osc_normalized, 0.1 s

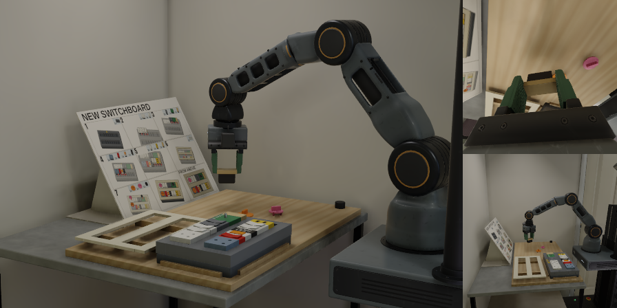R 570 -74 127, 1 0 -100, -84 -55 -1, 48. Base. Camera -374 1537 504, 49 -85 -18, -86 -50 1

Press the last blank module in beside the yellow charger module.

[-0.135, 0.120, -0.003, 0.001, -0.013, -0.085, 0.20, 0.000, 0.000, 0.000]
